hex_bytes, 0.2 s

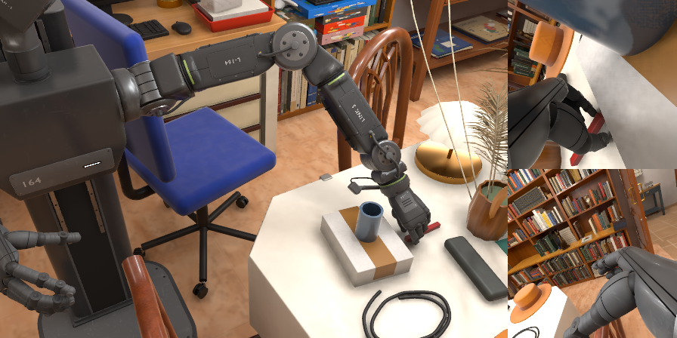R -239 481 388, 91 39 18, 21 -6 -98, 81, tips 13 -10 103, 18 89 104, 3 90 105, -11 90 102, -24 88 86. L 348 785 715, 32 94 13, -37 0 93, 15, tips 13 -20 104, 13 -59 106, 5 -36 62, -8 -34 56, -18 -33 50. Camera 1568, 0 64 77, 100 0 0

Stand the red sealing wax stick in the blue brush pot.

800800800800800800000800800800800800800800800800800800800800800800800800800800800800E598017E7800800826800800800800800800800800800800
